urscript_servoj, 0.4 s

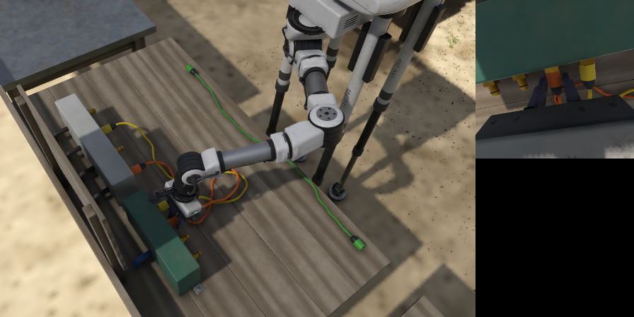R joints -61 97 97 85 87 70 -24, 845 186 69, 26 -1 -97, 0 -100 1, 30. Torso joints 617. Base. Camera 1081 673 1133, -39 -43 -82, -79 60 6
servoj([-1.0649, 1.6994, 1.6923, 1.4791, 1.5240, 1.2199, -0.4212])
rq_move(185)
set_torso([0.617])
set_base([0.000, 0.000, 0.0000])

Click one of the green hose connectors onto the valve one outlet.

servoj([-1.1608, 1.7647, 1.6654, 1.5912, 1.5080, 1.2486, -0.5827])
rq_move(162)
